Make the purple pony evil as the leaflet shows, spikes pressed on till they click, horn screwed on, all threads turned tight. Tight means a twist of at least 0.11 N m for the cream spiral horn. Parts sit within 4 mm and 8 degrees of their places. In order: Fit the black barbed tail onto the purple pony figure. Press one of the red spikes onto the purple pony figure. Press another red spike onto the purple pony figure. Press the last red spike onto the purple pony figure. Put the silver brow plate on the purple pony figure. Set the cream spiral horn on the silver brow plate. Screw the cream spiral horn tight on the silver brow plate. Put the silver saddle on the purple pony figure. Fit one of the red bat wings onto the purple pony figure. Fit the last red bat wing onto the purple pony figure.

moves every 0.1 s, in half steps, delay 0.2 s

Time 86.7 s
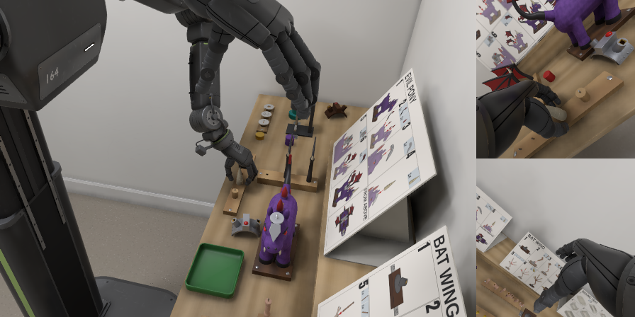C538 R507543336500600500597500476081t513490603i518589604m503590605r489590602l476588586e414494312 L507686469500600500403500523034t513484604i520437605m505438605r491466556l482467550e477583520

Lt500496500i500505500m500505500
Lt500496500i500505500m500505500
Lt500496500i500505500m500505500
Lt500496500i500505500m500505500
Lt500496500i500505500m500506500
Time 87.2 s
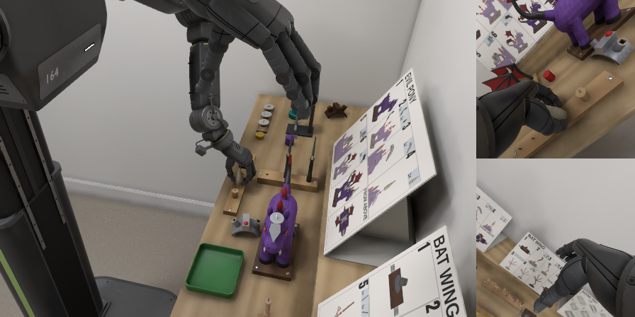C538 R507543336500600500597500476081t513490603i518589604m503590605r489590602l476588586e414494312 L507686469500600500403500523020t513478605i520445605m505445606r491466556l482467550e477583520

Lt500495500i500505500
Lt500499499i499501499m500501499
Lt500494498i499502499m500502498r500500499l501500499
Lt501489496i499503498m500504497r500500497l501500498
Lt501487497i499505499m500505498
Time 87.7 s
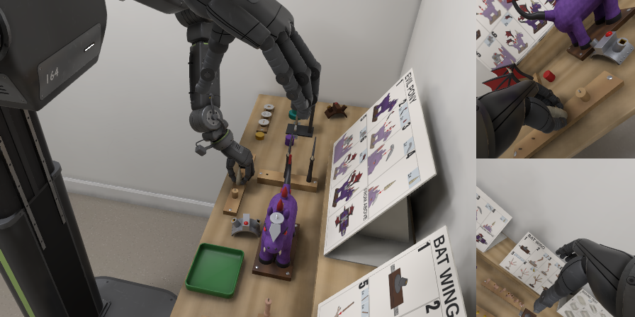C538 R507543336500600500597500476081t513490603i518589604m503590605r489590602l476588586e414494312 L507686469500600500403500523013t513475605i520450606m505450606r491466556l482467550e477583520

Lt501489497l501500498
Lm500506498r500500498l501500498
Li499506498r500500498
L498500501t500490497r500500498l500500498
hold
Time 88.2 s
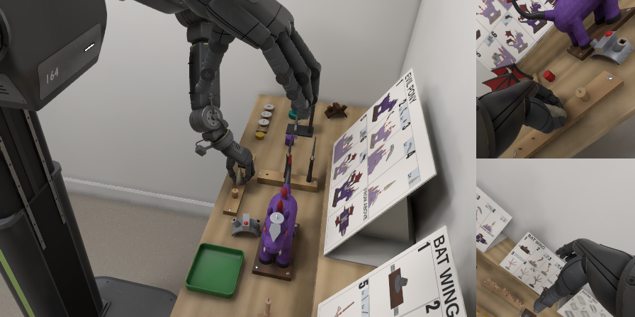C538 R507543336500600500597500476081t513490603i518589604m503590605r489590602l476588586e414494312 L507686469500600500403500523011t513473604i520449606m505449605r491466553l483467547e477583520

Lr500500498l500500498
hold
hold
Lr500499498l500499499
hold
